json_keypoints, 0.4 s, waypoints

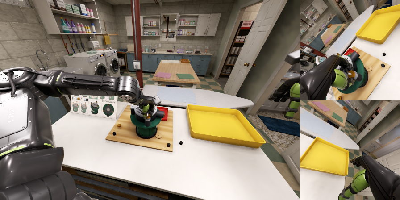R 578 -237 1209, -1 0 -100, 100 -4 -1, 96, tips 15 -12 123, 21 106 124, 4 106 125, -13 107 122, -28 104 102. L 433 233 1078, -1 1 -100, -100 4 1, 16, tips 12 -33 124, 24 -64 125, 6 -63 124, -10 -41 57, -22 -40 52. Base. Camera 102 44 1423, 74 39 -55, 47 -88 0
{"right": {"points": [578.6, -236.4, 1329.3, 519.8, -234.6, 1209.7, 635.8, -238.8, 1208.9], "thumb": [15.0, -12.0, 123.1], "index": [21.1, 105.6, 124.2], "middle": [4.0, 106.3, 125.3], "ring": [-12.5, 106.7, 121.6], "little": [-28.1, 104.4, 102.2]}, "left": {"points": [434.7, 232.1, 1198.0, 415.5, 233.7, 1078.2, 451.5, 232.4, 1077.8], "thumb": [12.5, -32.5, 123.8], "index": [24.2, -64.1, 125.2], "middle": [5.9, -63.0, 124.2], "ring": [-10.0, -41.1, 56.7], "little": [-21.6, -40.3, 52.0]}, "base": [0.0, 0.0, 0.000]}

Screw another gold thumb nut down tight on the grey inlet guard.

{"right": {"points": [578.4, -237.5, 1329.2, 519.6, -235.6, 1209.6, 635.5, -239.9, 1208.8]}, "left": {"points": [433.8, 231.0, 1195.6, 425.2, 238.1, 1075.6, 441.0, 223.9, 1075.5], "thumb": [17.5, -49.5, 117.8], "index": [21.7, -52.7, 122.2], "middle": [5.8, -55.6, 121.6], "ring": [-10.0, -43.1, 55.7], "little": [-21.6, -41.3, 51.0]}, "base": [-0.3, -0.2, 0.000]}
